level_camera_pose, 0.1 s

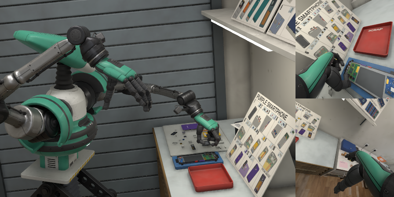R -88 350 1200, 0 100 0, 97 0 -25, 96, tips 15 -12 123, 21 106 124, 4 106 125, -13 107 122, -28 104 102. L 187 740 1831, -1 100 -4, -81 2 59, 15, tips 17 -26 107, 17 -68 108, 6 -43 74, -10 -40 66, -22 -39 60. Base. Camera 1650, -2 27 96, 100 9 0
R478587550500600500597500475096t500500500i500500500m500500500r500500500l500500500 L547685708499600496419502559015t500500500i500500500m500500500r500500500l500500500 B500500500

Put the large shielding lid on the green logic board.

L550683715496599490411502546016t500501500
